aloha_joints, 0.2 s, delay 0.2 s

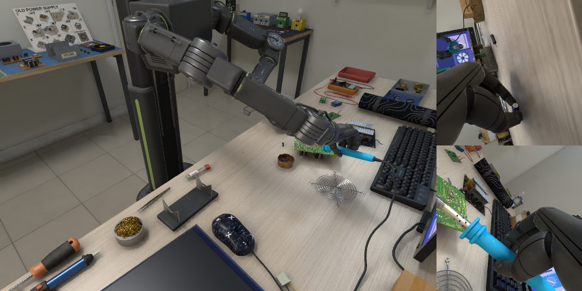R joints 90 25 -129 46 17 37 64, 711 -147 115, 39 25 -89, 31 87 38, 16, tips 12 23 104, 17 51 105, 4 51 105, -11 51 102, -23 47 92. L joints 62 32 -109 112 -11 -75 39, 493 80 10, 65 46 -60, -58 82 0, 2, tips 13 -28 104, 13 -50 105, 5 -37 60, -8 -34 54, -18 -33 48. Torso joints 669. Base. Camera 689 -849 553, -39 72 -57, 88 48 -1
[1.084, 0.564, -1.908, 1.962, -0.200, -1.303, 0.678, 0.03, 0.013, -0.028, 0.104, 0.013, -0.050, 0.105, 0.005, -0.037, 0.060, -0.008, -0.034, 0.054, -0.018, -0.033, 0.048, 1.566, 0.437, -2.250, 0.804, 0.302, 0.642, 1.120, 0.19, 0.012, 0.023, 0.104, 0.017, 0.051, 0.105, 0.004, 0.051, 0.105, -0.011, 0.051, 0.102, -0.023, 0.047, 0.092, 0.669, 0.000, 0.000, 0.000]

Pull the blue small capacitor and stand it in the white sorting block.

[0.879, 0.525, -1.672, 1.918, -0.249, -1.418, 0.550, 0.07, 0.013, -0.027, 0.104, 0.013, -0.052, 0.105, 0.005, -0.037, 0.060, -0.008, -0.034, 0.054, -0.018, -0.033, 0.049, 1.566, 0.437, -2.251, 0.803, 0.302, 0.643, 1.120, 0.01, 0.011, 0.037, 0.100, 0.017, 0.043, 0.102, 0.003, 0.048, 0.103, -0.010, 0.050, 0.102, -0.023, 0.048, 0.092, 0.669, 0.000, 0.000, 0.000]
